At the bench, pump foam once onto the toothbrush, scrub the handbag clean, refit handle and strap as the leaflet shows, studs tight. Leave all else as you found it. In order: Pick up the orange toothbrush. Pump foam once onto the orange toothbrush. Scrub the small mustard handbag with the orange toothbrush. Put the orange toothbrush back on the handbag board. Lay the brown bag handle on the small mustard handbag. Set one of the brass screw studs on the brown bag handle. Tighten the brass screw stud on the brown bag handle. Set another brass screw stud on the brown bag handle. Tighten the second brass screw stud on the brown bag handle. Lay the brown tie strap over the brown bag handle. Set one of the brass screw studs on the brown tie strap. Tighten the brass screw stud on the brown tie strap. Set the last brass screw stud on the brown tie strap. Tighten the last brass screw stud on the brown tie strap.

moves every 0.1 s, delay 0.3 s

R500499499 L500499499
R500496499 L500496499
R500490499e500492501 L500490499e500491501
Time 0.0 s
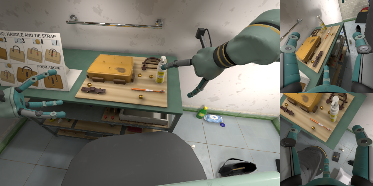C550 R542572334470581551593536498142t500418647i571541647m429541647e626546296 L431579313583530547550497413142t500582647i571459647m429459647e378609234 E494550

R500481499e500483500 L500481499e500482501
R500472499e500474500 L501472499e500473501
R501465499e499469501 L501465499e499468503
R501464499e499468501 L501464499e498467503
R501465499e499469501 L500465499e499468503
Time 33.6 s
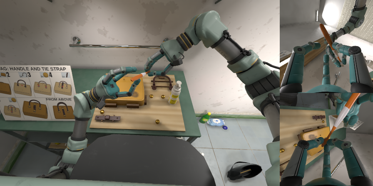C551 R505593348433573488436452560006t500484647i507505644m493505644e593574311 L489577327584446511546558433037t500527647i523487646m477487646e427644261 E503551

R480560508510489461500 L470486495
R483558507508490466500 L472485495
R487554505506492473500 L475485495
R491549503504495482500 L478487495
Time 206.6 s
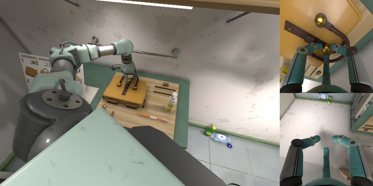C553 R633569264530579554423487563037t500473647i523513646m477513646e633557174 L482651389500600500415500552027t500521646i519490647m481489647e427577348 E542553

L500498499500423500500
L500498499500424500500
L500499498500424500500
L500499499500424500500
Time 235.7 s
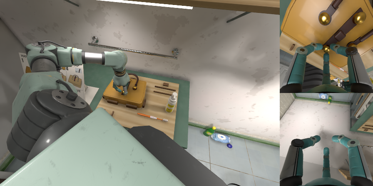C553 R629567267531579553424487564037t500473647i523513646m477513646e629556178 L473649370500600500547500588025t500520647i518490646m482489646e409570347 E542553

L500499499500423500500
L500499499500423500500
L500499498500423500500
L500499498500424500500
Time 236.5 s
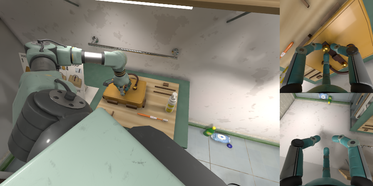C553 R633569264530579554423487563037t500473647i523513646m477513646e633558174 L475651365500600500407500537027t500521647i519489646m482489646e412570341 E542553

L500499499500423500500
L500499499500423500500
L500499498500423500500
L500499498500423500500
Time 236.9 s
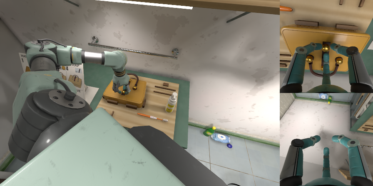C553 R633569264530579554423487563037t500473647i523513646m477513646e633558174 L475651365500600500415500447027t500521647i519489646m482489646e412569342 E542553

L500499499500424500500
L500498499500424500500
L500498500500424500500
L500499499500426500500
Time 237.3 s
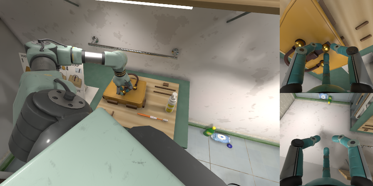C553 R633569264530579554423487563037t500473647i523513646m477513646e633558174 L475651364500600500482500402027t500521647i519489646m482489646e412569342 E542553

L500501500501438500500
L500504499501455500500
L499504499501474500500
L499502499500487500500
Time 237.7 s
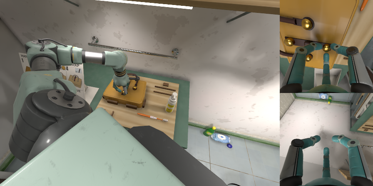C553 R633569264530579554423487563037t500473647i523513646m477513646e633557174 L475651364500600500558500419027t500521647i519489646m482489646e412569342 E542553

L499500499
hold
hold
hold
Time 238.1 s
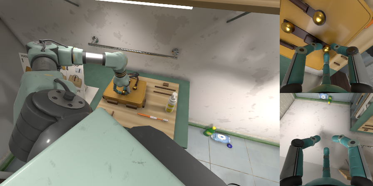C553 R633569264530579554423487563037t500473647i523513646m477513646e633558174 L475652365500600500575500434027t500521647i519489646m482489646e412570342 E542553

hold
Lt500496500i497502500m503502500
Lt500495500m504502500
Lt500495500m504502500
L500499499500504500500t500500499i497502500m504503500
L499499499500524500500t500501500i497502501m504503500
L499499499500548500500t500498499i499500500m501501499
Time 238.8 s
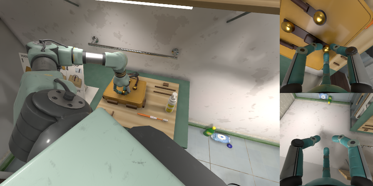C553 R633569264530579554423487563037t500473647i523513646m477513646e633558174 L475652365500600500575500434021t500518647i517490646m484491647e413570342 E542553

L499499499500568500500t500493498i496502498m505502497
L500499499500577500500t500490497i492506495m509504495
L499498499500580500500t500491497i491507495m510505495
L499498499500581500500
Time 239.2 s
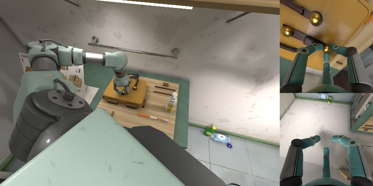C553 R633569264530579554423487563037t500473647i523513646m477513646e633558174 L475652365500600500554500416020t500519647i516490647m485492647e412570342 E542553

L499498499500581500500
L499498499500581500500
L499498499500581500500i492506495
L499498499500582500500
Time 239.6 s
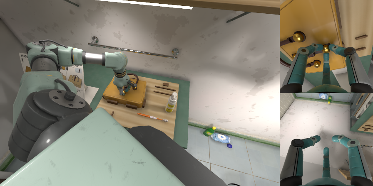C553 R633569264530579554423487563037t500473647i523513646m477513646e633557174 L475652364500600500471500404018t500516647i515490646m486492646e412570342 E542553

L499498499500582500500e502498502
L499498499500582500500
L499498499500581500500
L499498499500581500500
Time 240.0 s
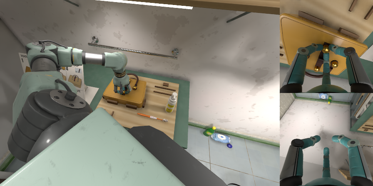C553 R629568267531579553424487564037t500473647i523513646m477513646e629556178 L472651369500600500407500462018t500516647i515490646m486492646e409569347 E542553

L499498499500581500500
L499498499500581500500
L499498499500581500500i492507496m510504496
L499498499500581500500
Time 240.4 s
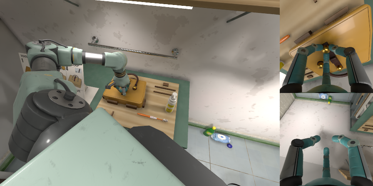C553 R629568267531579553424487564037t500473647i523513646m477513646e628556178 L472651370500600500407500538018t500516647i515490646m486492646e409569347 E542553

L499498499500581500500
L499498499500582500500m512505494
L499499499500582500500
L499499499500582500500
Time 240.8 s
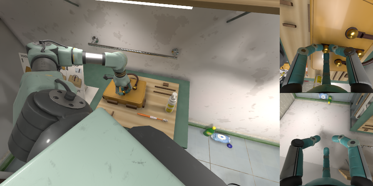C553 R629568267531579553424487564037t500473647i523513646m477513646e628556178 L473651370500600500481500598018t500516647i514490646m485491647e409569347 E542553

L498499499500581500500i492506496m511503495
L498499499500577500500m514499495
L498499499500557500500i492507495m514496495
L498499500
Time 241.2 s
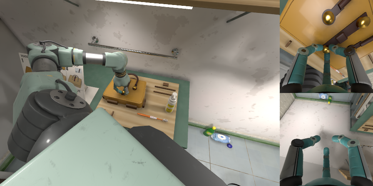C553 R629568267531579553424487564037t500473647i523513646m477513646e628556178 L473651370500600500564500577018t500516647i515490646m483496647e409570347 E542553

Li492506496
hold
hold
hold
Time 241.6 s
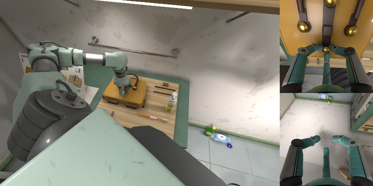C553 R633569264530579554423487563037t500473647i523513646m477513646e633557174 L475652364500600499595500530017t500516647i515490646m486492646e412571342 E542553

L498499500500500500500t500496498i496502498m506501498
L499499500500499500500t500501500i500501500m500501500
L498496500500492500500t500502500i501499500m499499500
L498493501500482500500t500503500i502499500m498498500
L499493501501462500500t500503500i503498500m498498500
L499494500501445500500i502499500
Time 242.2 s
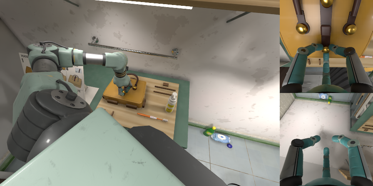C553 R633569264530579554423487563037t500473647i523513646m477513646e633558175 L475652364500600499596500527019t500517647i516490646m485492647e412572342 E542553

L500497499500431500500i500499500
L499498499500426500500i499500500
L500499499500424500500t500501500m499500500
L499499499500423500500i500501500
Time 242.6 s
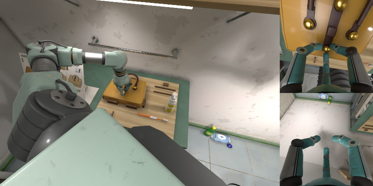C553 R629568267531579553424487564037t500473647i523513646m477513646e629556178 L473650370500600500584500555025t500520647i518489646m483489647e409569347 E542553

L499499499500423500500
L499499499500423500500m499500500
L500498498500423500500
L500499498500423500500
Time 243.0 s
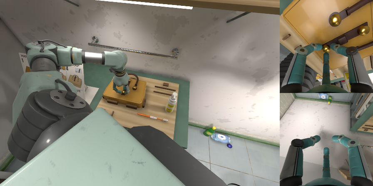C553 R633569264530579554423487563037t500473647i523513646m477513646e633557174 L475651365500600500517500599026t500521647i518489646m483489647e412570342 E542553

L500498498500423500500
L499499499500424500500
L499498499500424500500
L500499499500423500500
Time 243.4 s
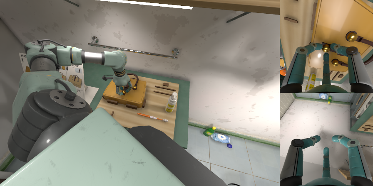C553 R629568267531579553424487564037t500473647i523513646m477513646e629556178 L472649370500600500439500579026t500522647i518489646m482489647e409569347 E542553

L500499499500423500500
L500499498500423500500
L500499499500423500500
L500498498500423500500
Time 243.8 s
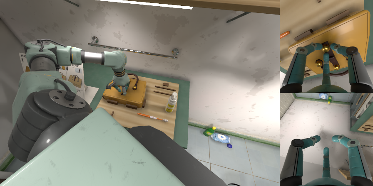C553 R629568267531579553424487564037t500473647i523513646m477513646e629556178 L472649370500600500400500498026t500522647i518489646m482489647e409568347 E542553

L500499499500423500500
L500499499500423500500
L500499499500423500500
L500498499500423500500
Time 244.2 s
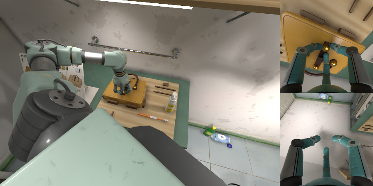C553 R629568267531579553424487564037t500473647i523513646m477513646e629556178 L472650370500600500427500432026t500522647i518489646m482489647e409568347 E542553

L500498499500423500500
L500499499500426500500
L500501500501439500500
L500504499501455500500
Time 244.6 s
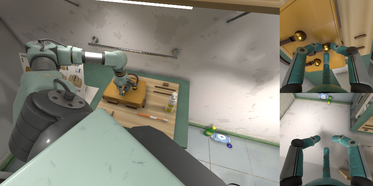C553 R629568267531579553424487564037t500473647i523513646m477513646e629556178 L473650370500600500512500401026t500522647i518489646m482489647e409568348 E542553

L500504499501474500500
hold
L499500499
hold
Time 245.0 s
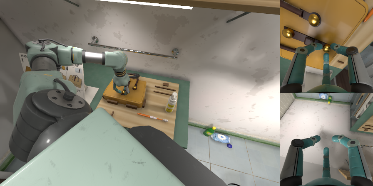C553 R633569264530579554423487563037t500473647i523513646m477513646e633557174 L475651365500600500571500429026t500522647i518489646m482489647e412570342 E542553

hold
Lt500494500i496502500m505503500
hold
Lt500494500i496502500m505503500
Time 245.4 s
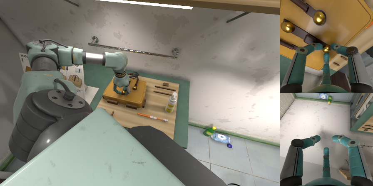C553 R629568267531579553424487564037t500473647i523513646m477513646e629556178 L473651370500600500575501433026t500522647i518489646m482489647e410569348 E542553

Lt500498499i500501500m502501499
Lt500495497i495503497m506504496
Lt500491496i491505495m510507494
Lt500490496i490506495m511507495
Lt500491496m510506495
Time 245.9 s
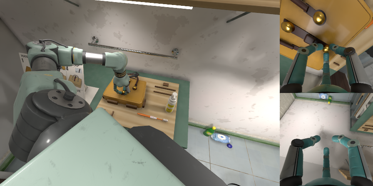C553 R633569264530579554423487563037t500473647i523513646m477513646e633558175 L475652365499600500575501434021t500518648i516491647m484490648e412570342 E542553

L499498499500513500500
L499498499500536500500
L499498499500559500500
L499498499500574500500
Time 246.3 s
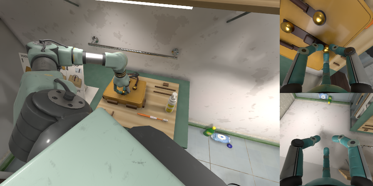C553 R629568267531579553424487564037t500473647i523513646m477513646e629556178 L473651369500600500574500433018t500517647i515491646m486491646e410569348 E542553

L499498499500579500500
L499498499500581500500e503499502
L499498499500581500500
L499498500500582500500
